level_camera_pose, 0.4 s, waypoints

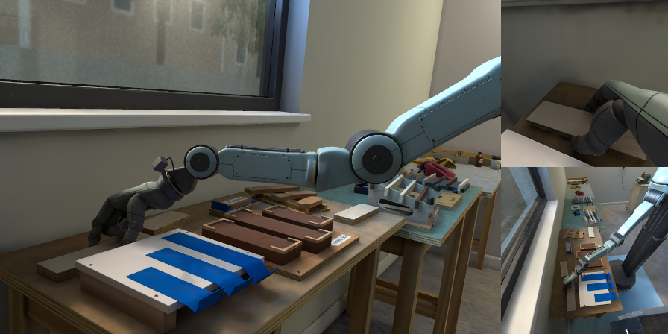R -266 332 810, -30 84 -45, -83 0 56, 36, tips 19 18 149, 19 94 150, 8 52 82, -13 48 73. Base. Camera 304, 1 18 98, 100 -8 0
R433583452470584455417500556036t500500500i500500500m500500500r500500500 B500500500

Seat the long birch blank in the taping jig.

R435577453469584455417500556022t501517498i502483498m500501496r500501496
